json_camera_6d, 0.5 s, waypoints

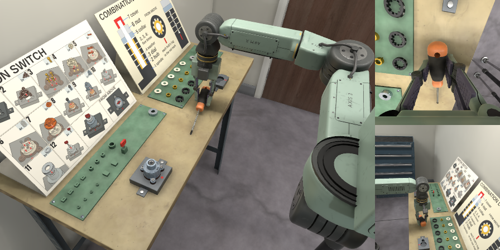R 55 -97 951, -4 72 69, 96 23 -18, 31. Base. Camera 1457, 4 -71 -71
{"arm": {"position": [0.055, -0.097, 0.951], "rotation": [0.289, -0.658, 0.695, 0.957, 0.226, -0.184], "gripper": 0.031}, "base": [0.000, 0.000, 0.000]}

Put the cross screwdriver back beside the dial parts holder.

{"arm": {"position": [0.056, -0.090, 0.959], "rotation": [0.291, -0.670, 0.683, 0.956, 0.231, -0.180], "gripper": 0.028}, "base": [0.000, 0.000, 0.000]}
